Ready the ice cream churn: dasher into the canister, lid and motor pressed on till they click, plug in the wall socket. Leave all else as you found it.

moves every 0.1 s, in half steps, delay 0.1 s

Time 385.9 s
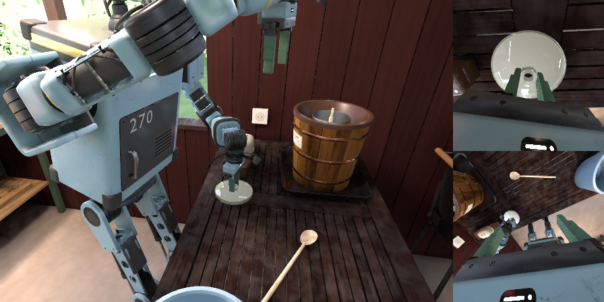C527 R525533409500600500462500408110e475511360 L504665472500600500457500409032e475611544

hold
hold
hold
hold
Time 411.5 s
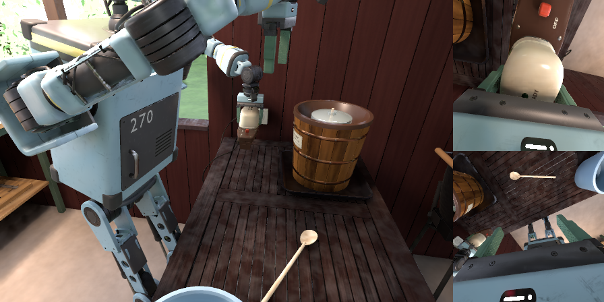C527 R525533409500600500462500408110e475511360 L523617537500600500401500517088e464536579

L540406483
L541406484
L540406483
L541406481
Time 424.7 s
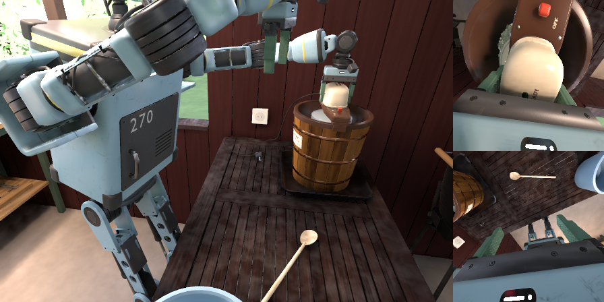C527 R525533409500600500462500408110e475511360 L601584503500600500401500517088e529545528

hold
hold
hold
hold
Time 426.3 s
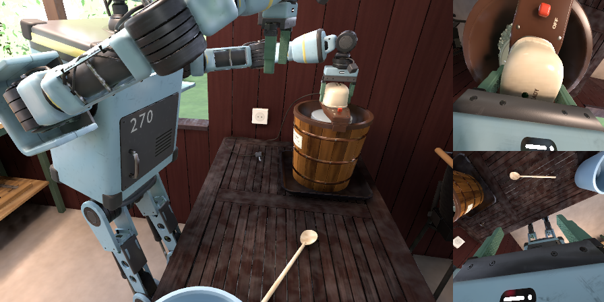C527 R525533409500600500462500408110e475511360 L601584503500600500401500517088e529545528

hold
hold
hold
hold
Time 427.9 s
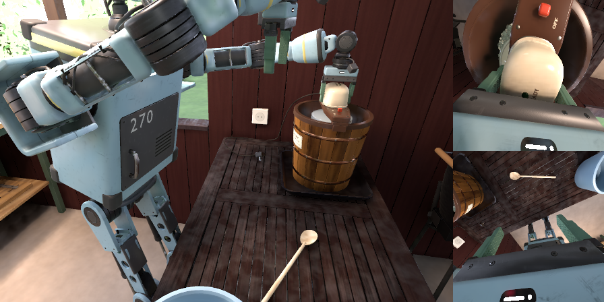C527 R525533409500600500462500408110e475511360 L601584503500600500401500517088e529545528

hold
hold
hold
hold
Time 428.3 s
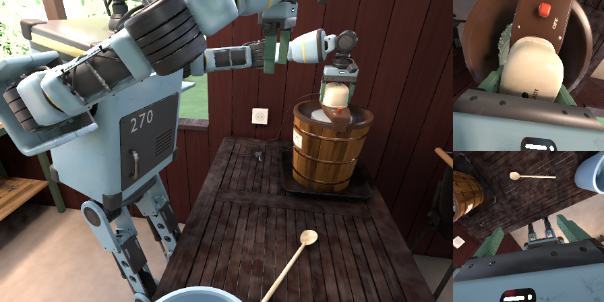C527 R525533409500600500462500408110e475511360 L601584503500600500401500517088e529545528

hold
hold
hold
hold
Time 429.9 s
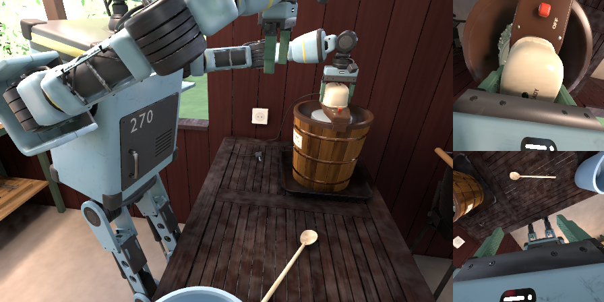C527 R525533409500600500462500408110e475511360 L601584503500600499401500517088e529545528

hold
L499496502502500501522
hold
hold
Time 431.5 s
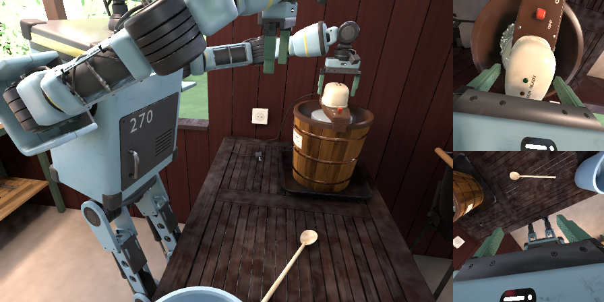C527 R525533409500600500462500408110e475511360 L601572504500600500401500517110e529537525

L444446543500500500481e465486573
L426472560e448494600
L416492565500500500489e438506605
L411500564e433514597
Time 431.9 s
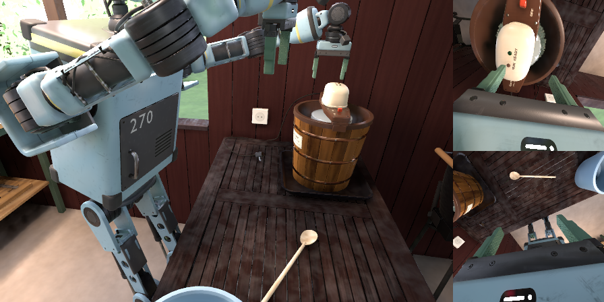C527 R525533409500600501462500408110e475512360 L590562511500600500401500517090e523535538

L411504564499500502490
L412504563
L414514564500500500493
L418528561
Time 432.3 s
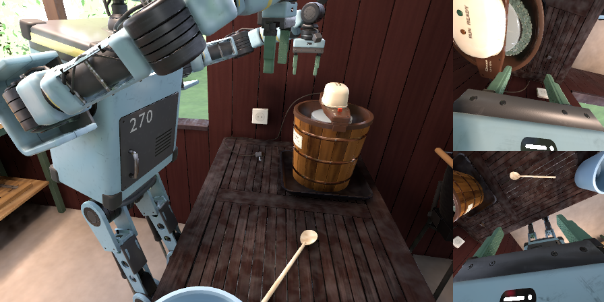C527 R525533409500600501462500408110e475511360 L569563527501600500401501517062e504540562

L424548556
L436568544501500503500
L450582537
L459592531
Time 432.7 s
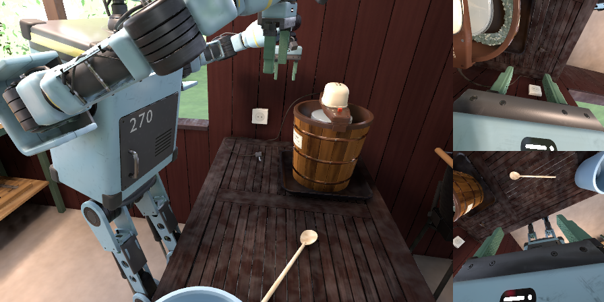C527 R525533409500600500462500408110e475511360 L556572537501600500401501517062e491544571

L464596527
L465598525e444512521
L465598525e449512517
L468596524e456508512
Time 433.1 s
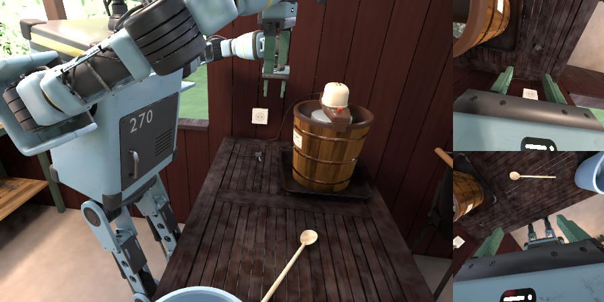C527 R525533409500600500462500408110e475511360 L547593544500600500401500517062e478546577

L468594524
L468592524
L473580520
L478564516
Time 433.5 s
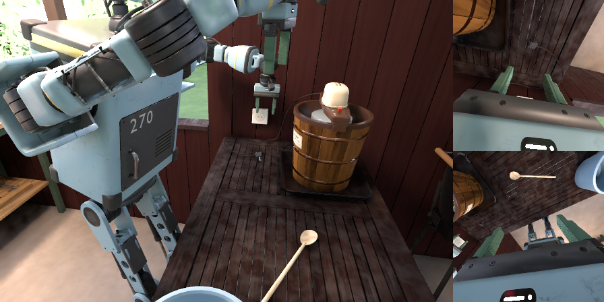C527 R525533409500600500462500408110e475511360 L539616550500600500401500517062e469547579

L482546513
L491522506
hold
hold
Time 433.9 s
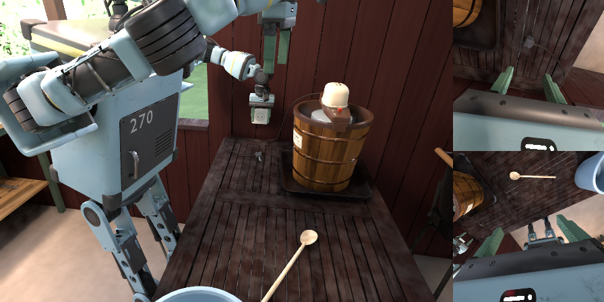C527 R525533409500600500462500408110e475511360 L536625552500600500401500517062e468546579

hold
hold
hold
hold
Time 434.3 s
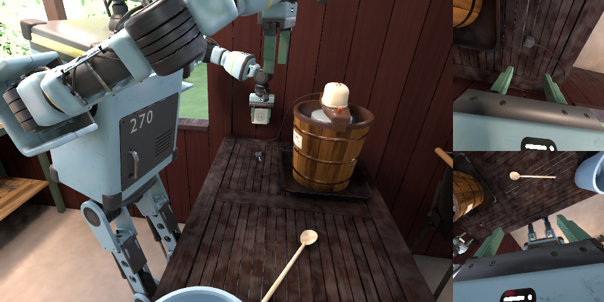C527 R525533409500600500462500408110e475511360 L536624552500600500401500517062e468546579

hold
hold
hold
hold
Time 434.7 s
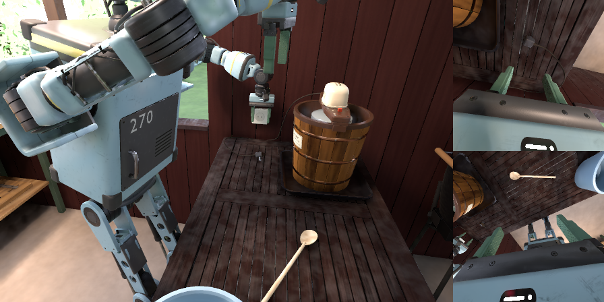C527 R525533409500600500462500408110e475511360 L536624552500600500401500517062e468546579

hold
hold
hold
hold
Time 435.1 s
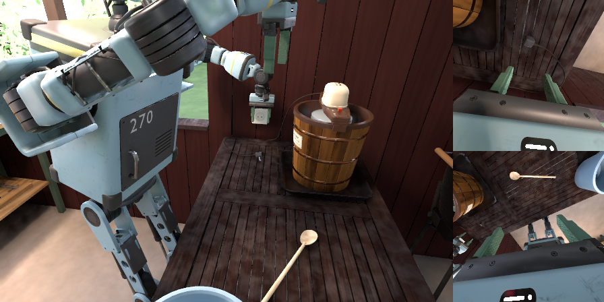C527 R525533409500600500462500408110e475511360 L536624552500600500401500517062e468546579

hold
hold
hold
hold
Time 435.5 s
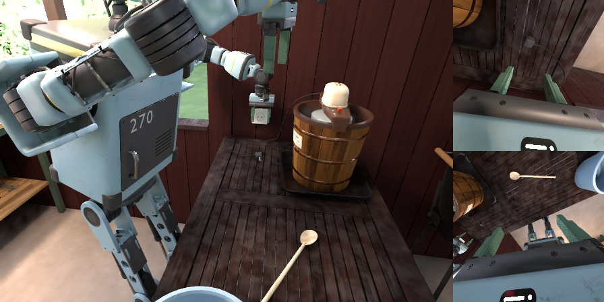C527 R525533409500600500462500408110e475511360 L536624552500600500401500517062e468546579

hold
hold
hold
hold
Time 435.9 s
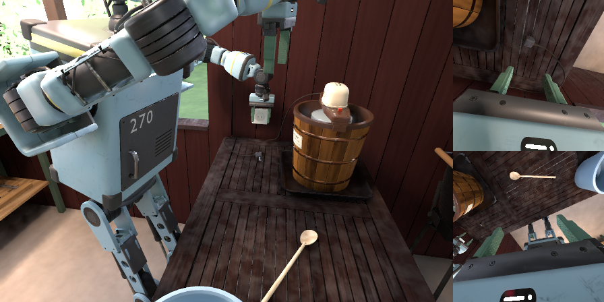C527 R525533409500600500462500408110e475511360 L536624552500600500401500517062e468546579

hold
hold
hold
hold
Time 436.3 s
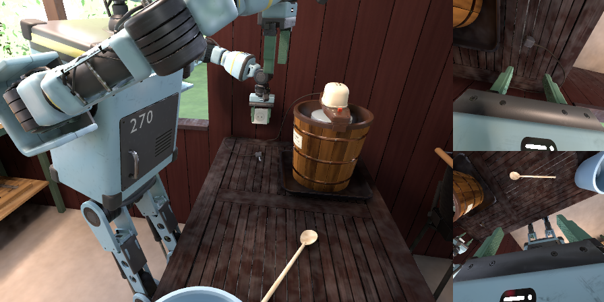C527 R525533409500600500462500408110e475511360 L536624552500600500401500517062e468546579

hold
hold
hold
hold
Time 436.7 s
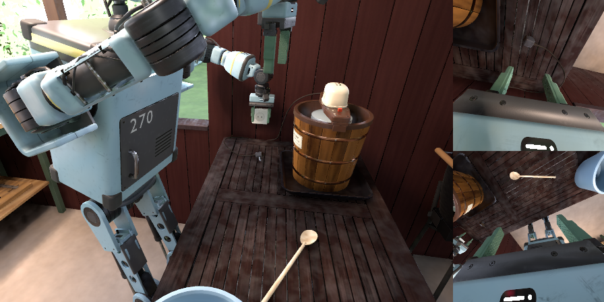C527 R525533409500600500462500408110e475511360 L536624552500600500401500517062e468546579

hold
hold
hold
hold
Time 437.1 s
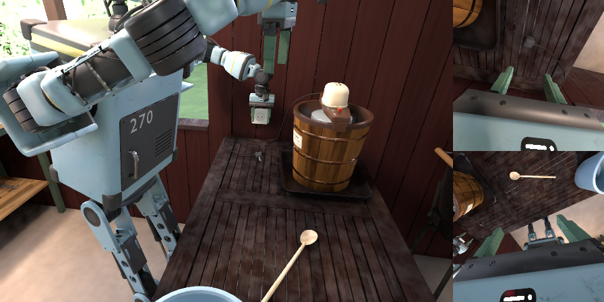C527 R525533409500600500462500408110e475511360 L536624552500600500401500517062e468546579

hold
hold
hold
hold
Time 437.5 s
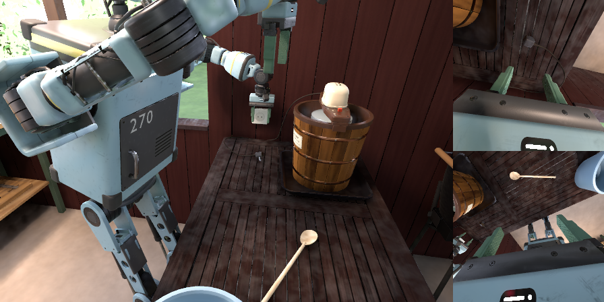C527 R525533409500600500462500408110e475511360 L536624552500600500401500517062e468546579

hold
hold
hold
hold
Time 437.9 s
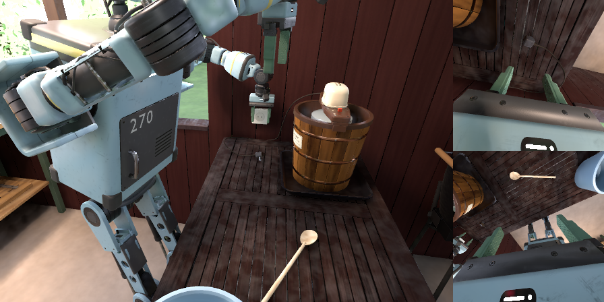C527 R525533409500600500462500408110e475511360 L536624552500600500401500517062e468546579

hold
hold
hold
hold
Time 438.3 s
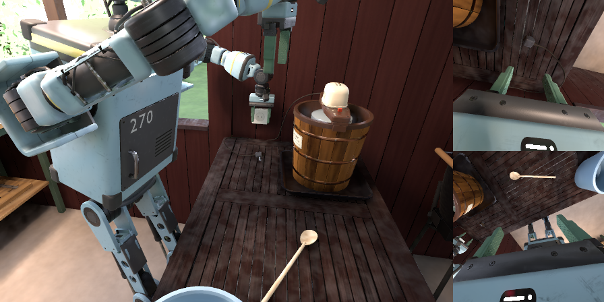C527 R525533409500600500462500408110e475511360 L536624552500600500401500517062e468546579

hold
hold
hold
hold
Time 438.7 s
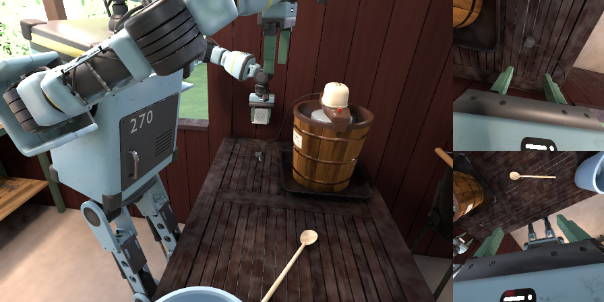C527 R525533409500600500462500408110e475511360 L536624552500600500401500517062e468546579

hold
hold
hold
hold
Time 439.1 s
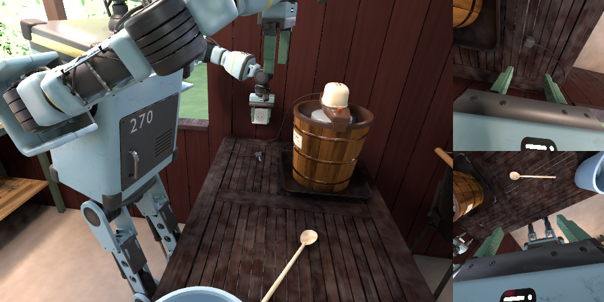C527 R525533409500600500462500408110e475511360 L536624552500600500401500517062e468546579

hold
hold
hold
hold
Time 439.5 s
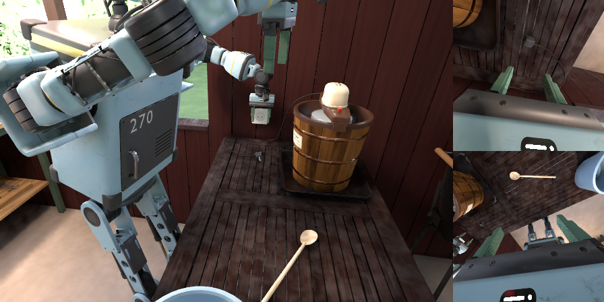C527 R525533409500600500462500408110e475511360 L536624552500600500401500517062e468546579

hold
hold
hold
hold
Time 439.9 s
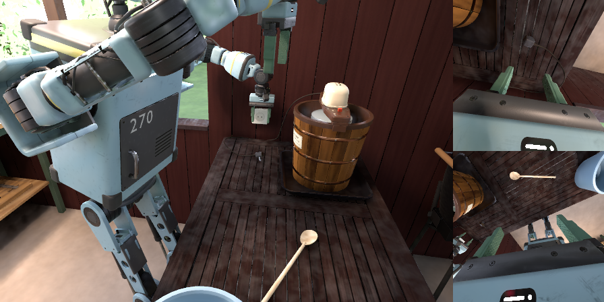C527 R525533409500600500462500408110e475511360 L536624552500600500401500517062e468546579

hold
hold
hold
hold
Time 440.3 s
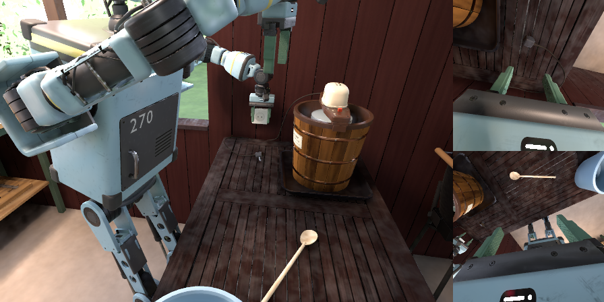C527 R525533409500600500462500408110e475511360 L536624552500600500401500517062e468546579

hold
hold
hold
hold
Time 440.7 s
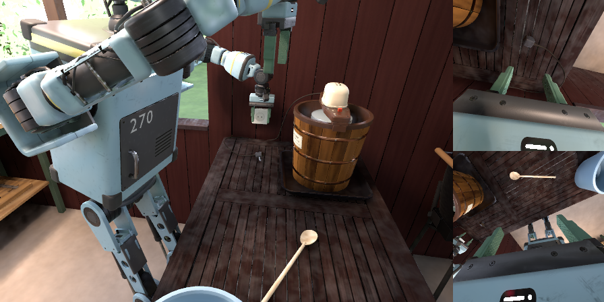C527 R525533409500600500462500408110e475511360 L536624552500600500401500517062e468546579

hold
hold
hold
hold
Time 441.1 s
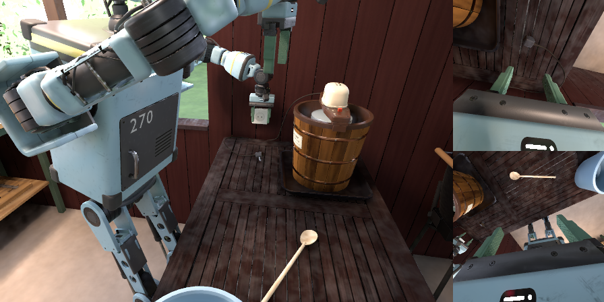C527 R525533409500600500462500408110e475511360 L536624552500600500401500517062e468546579

hold
hold
hold
L501504498499494502500
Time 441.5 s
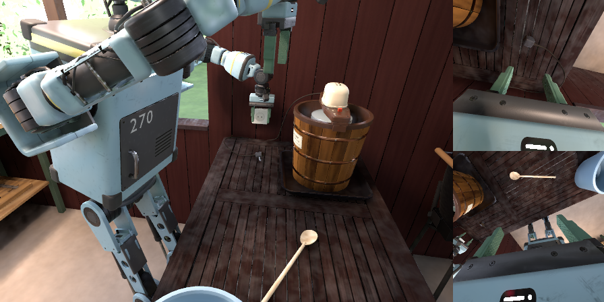C527 R525533409500600500462500408110e475511360 L536624552500600500401500517062e468546579

L502506497498486506500
L504510498498478511500
L505510496497474512497
L505514496499472513500
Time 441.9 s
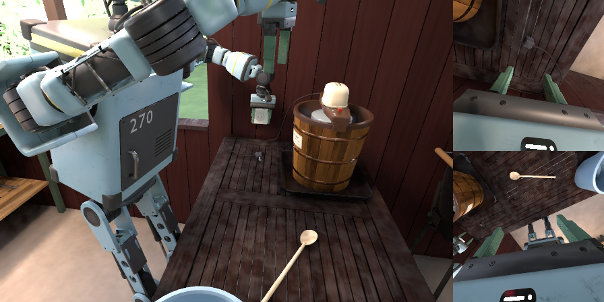C527 R525533409500600500462500408110e475511360 L537626551495600498400495505062e472547578

L505516496498468515500
L503518495496468514500
L504518493496468514495
L506520494498468515500
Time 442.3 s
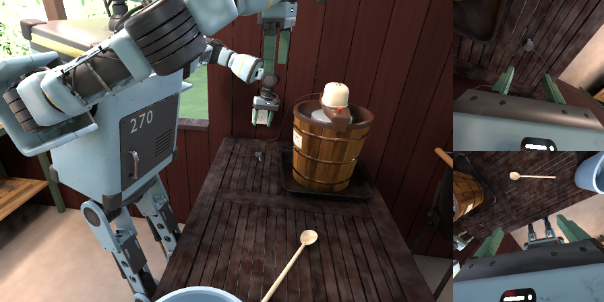C527 R525533409500600500462500408110e475511360 L538630550485599493403484482054e479547576

L506522494498468515496
L506524494496468514500
L506526494496468514497
L506526494498470515500
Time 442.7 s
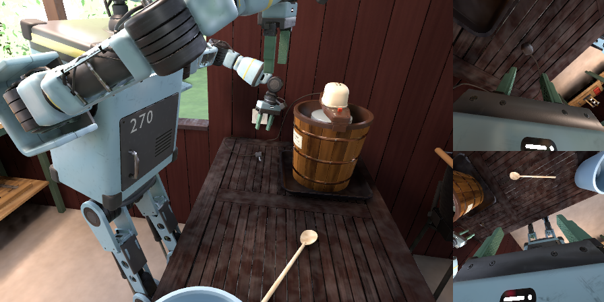C527 R525533409500600500462500408110e475511360 L539634549477596487411474462050e484548574

L506526494498470515497
L507526493496468514500
L507528493496468514500
L507530493498468515500
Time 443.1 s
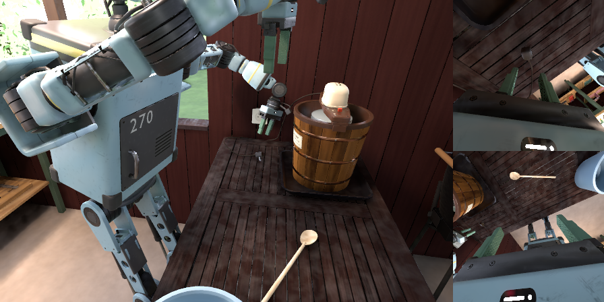C527 R525533409500600500462500408110e475511360 L540641548470592477429462441044e492551570

L507528493498470515500
L506528494497472512500
L506526494498474511500e525508483
L505520496497478508500
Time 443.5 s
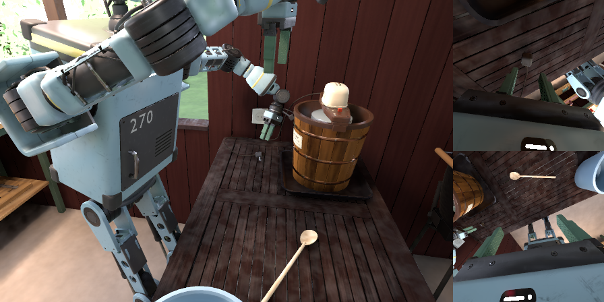C527 R525533409500600500462500408110e475511360 L542647546466588468448454428044e498554566

L507512497498486506500
L500508500500494504500
L501502498500498500500
hold
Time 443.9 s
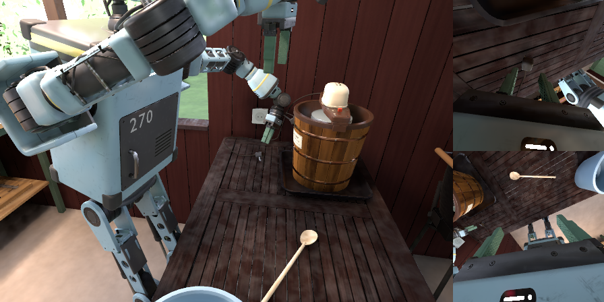C527 R525533409500600500462500408110e475511360 L543649546465587464457451424044e500555565

hold
hold
hold
hold
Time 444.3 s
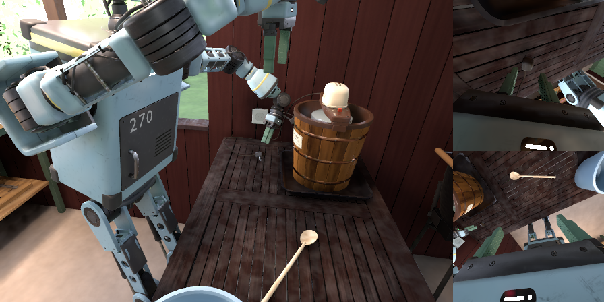C527 R525533409500600500462500408110e475511360 L543649546466587464457452424044e500555565

hold
hold
hold
hold
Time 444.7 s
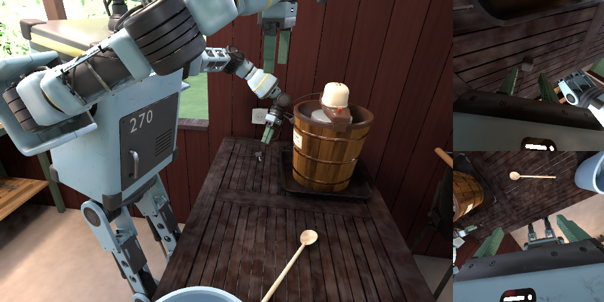C527 R525533409500600500462500408110e475511360 L543649546466587464457452424044e500555565

hold
hold
L490520494498500499500
L481538488498498496500
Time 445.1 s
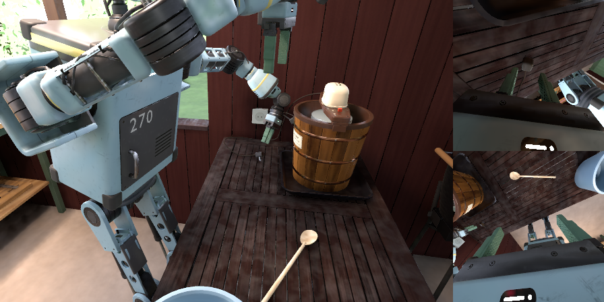C527 R525533409500600500462500408110e475511360 L543650546466587464456452424044e500555565

L478544486
L481540488499498497500
L485536486
L489530488
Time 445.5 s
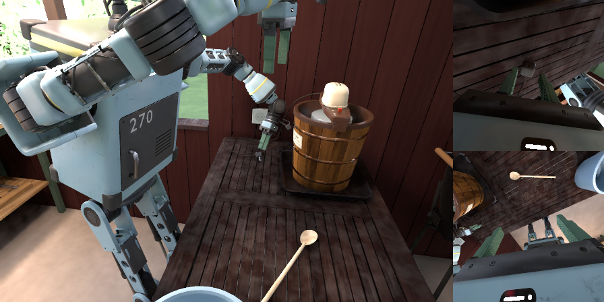C527 R525533409500600500462500408110e475511360 L538658543468587463456452424044e500557565

L490526489
L492524490
L494516494
hold
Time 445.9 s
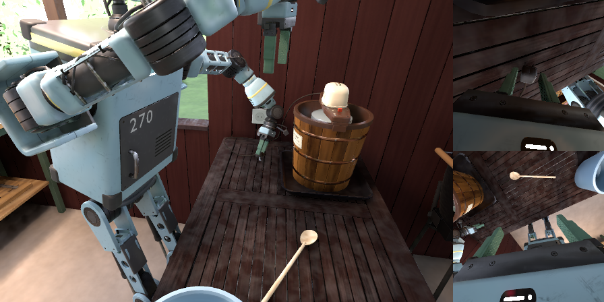C527 R525533409500600500462500408110e475511360 L536665540468587463456452424044e501560563

hold
L500498500500500500460
L500500500500500500460
L500500500500500500465
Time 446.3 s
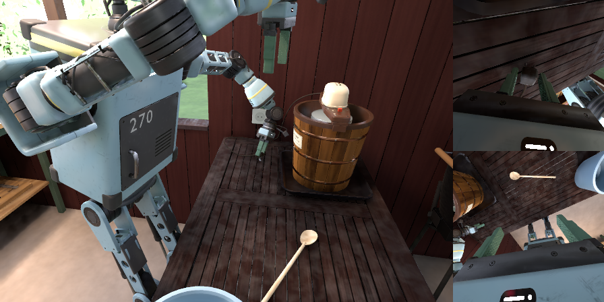C527 R525533409500600500462500408110e475511360 L536665540469587463456452424030e501560563

hold
hold
hold
hold
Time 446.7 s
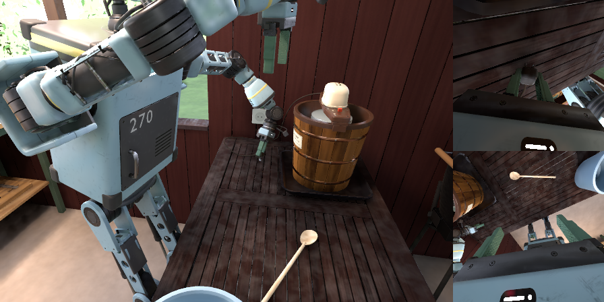C527 R525533409500600500462500408110e475511360 L536665540469587463456452424029e501560563

hold
hold
hold
hold
